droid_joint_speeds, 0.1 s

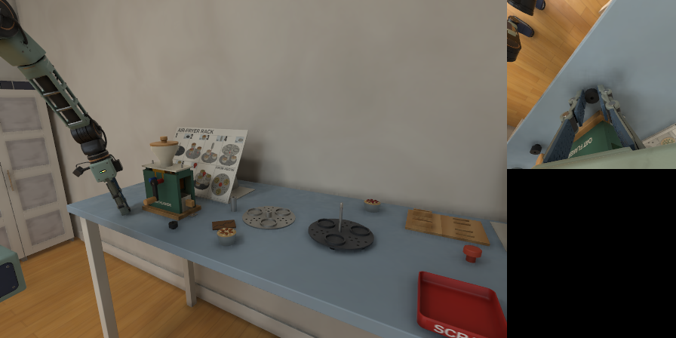R joints -31 29 -9 117 -19 29 78, 477 125 24, 20 -16 -97, 63 78 0, 25. Torso joints 348. Base. Camera -81 -690 373, 86 45 -25, 46 -89 -2

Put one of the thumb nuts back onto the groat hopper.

[-0.01, -0.02, 0.00, 0.00, -0.01, 0.03, 0.00, 0.89, 0.000, 0.000, 0.000, 0.00]
